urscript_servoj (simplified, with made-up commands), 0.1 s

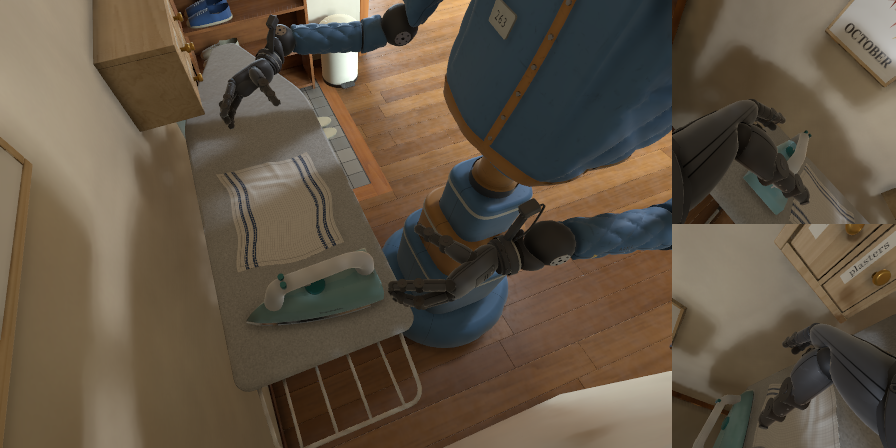R joints 20 16 8 72 87 -60 11, 572 -240 1057, 11 98 -16, 98 -13 -12, 96, tips 17 -13 122, 29 106 124, 6 107 125, -18 107 121. L joints -28 17 -1 126 9 -17 91, 405 230 1058, 67 -71 -21, -72 -70 6, 96, tips 17 13 122, 29 -106 123, 6 -107 125, -18 -107 121. Torso joints 533. Camera 593 437 1606, -15 -50 -86, -94 34 -4
right: servoj([0.3452, 0.2839, 0.1482, 1.2621, 1.5147, -1.0512, 0.1987])
right: rq_move(0)
right: set_thumb([0.017, -0.013, 0.122])
right: set_index([0.029, 0.106, 0.124])
right: set_middle([0.006, 0.107, 0.125])
right: set_ring([-0.018, 0.107, 0.121])
left: servoj([-0.4961, 0.2929, -0.0146, 2.1935, 0.1501, -0.2964, 1.5905])
left: rq_move(0)
left: set_thumb([0.017, 0.013, 0.122])
left: set_index([0.029, -0.106, 0.123])
left: set_middle([0.006, -0.107, 0.125])
left: set_ring([-0.018, -0.107, 0.121])
set_torso([0.533])

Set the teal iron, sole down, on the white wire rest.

right: servoj([0.3451, 0.2841, 0.1482, 1.2633, 1.5145, -1.0514, 0.1998])
left: servoj([-0.4635, 0.2808, -0.0435, 2.2097, -0.0468, -0.3897, 1.7548])
